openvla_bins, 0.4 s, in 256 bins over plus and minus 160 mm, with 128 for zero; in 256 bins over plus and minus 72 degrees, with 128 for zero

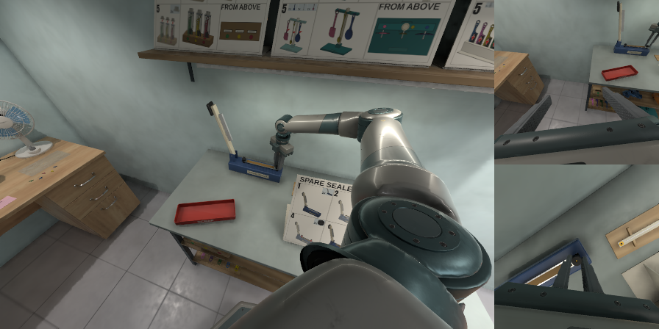R 171 8 918, 0 73 68, 51 59 -63, 23. L -595 227 322, 8 -6 99, 100 -4 -9, 128. Base. Head -36 43. Camera 730, 0 -73 -68

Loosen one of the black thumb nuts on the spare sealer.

128 128 128 128 66 70 0 128 128 128 128 128 128 255 128 128 128 128 128
